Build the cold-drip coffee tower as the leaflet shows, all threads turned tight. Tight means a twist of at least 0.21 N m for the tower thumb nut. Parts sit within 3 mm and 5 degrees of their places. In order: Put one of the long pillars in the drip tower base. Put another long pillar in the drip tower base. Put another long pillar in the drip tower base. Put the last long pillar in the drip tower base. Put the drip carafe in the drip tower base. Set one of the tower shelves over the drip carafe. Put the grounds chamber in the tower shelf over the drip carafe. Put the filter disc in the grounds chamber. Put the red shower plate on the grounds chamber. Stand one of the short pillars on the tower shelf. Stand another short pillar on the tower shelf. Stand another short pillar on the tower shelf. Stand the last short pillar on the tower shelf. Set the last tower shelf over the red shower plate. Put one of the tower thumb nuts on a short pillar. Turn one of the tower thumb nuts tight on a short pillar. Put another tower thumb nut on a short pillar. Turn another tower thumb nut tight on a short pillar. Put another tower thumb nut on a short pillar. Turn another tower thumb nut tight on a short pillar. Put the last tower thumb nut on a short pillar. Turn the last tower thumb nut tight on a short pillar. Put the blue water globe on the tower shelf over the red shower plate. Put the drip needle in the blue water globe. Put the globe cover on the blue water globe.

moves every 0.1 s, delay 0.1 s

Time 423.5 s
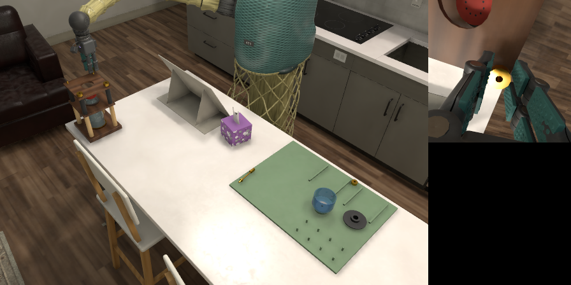C543 R355739641501600501430500572025e396680754

hold
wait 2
R500499500
hold
hold
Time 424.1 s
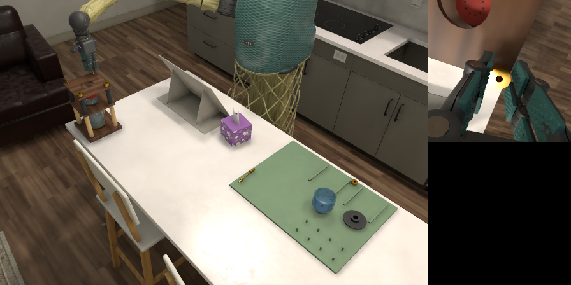C543 R355739641501600501430500572025e396680754

R501499500
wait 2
R502499500500499500500
R502500500
R501501499
R501502499
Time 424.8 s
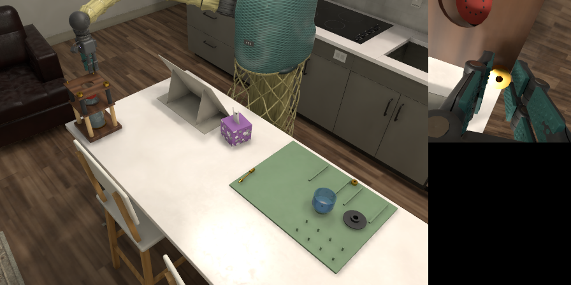C543 R355739641501600501430500571025e396681755

R501502500
R501503500
R501503500
R501503500
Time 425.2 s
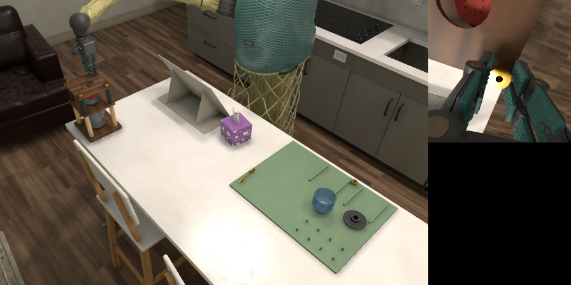C543 R355741641501600501430500571025e396681754

R501502500
hold
R501499500
hold
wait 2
